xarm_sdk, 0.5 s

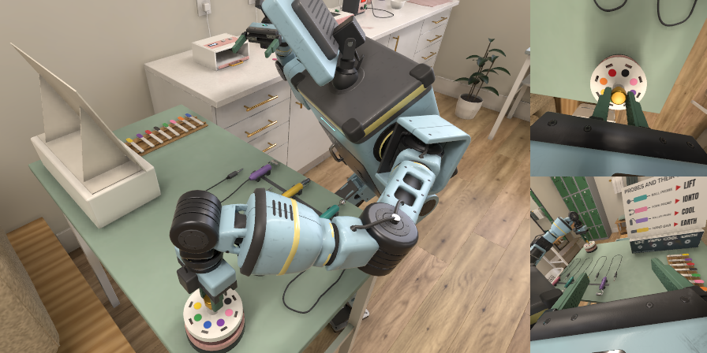R 302 -303 299, 73 62 -29, 64 -77 -5, 110. L 630 377 104, -1 -1 -100, -36 93 0, 26. Base. Camera 667 742 685, -28 -72 -63, -93 37 0
right.set_servo_cartesian([302.4, -303.0, 299.1, -170.4, -72.8, 30.6])
right.set_gripper_position(850)
left.set_servo_cartesian([629.8, 377.3, 103.7, -179.7, -0.5, -158.7])
left.set_gripper_position(203)
base.move(0.0, 0.0, 0.0)

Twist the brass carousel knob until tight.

right.set_servo_cartesian([302.8, -303.2, 298.9, -170.3, -72.8, 30.5])
left.set_servo_cartesian([631.2, 375.8, 102.7, -179.0, -0.5, -158.7])
left.set_gripper_position(288)
base.move(0.2, 0.0, 0.0)
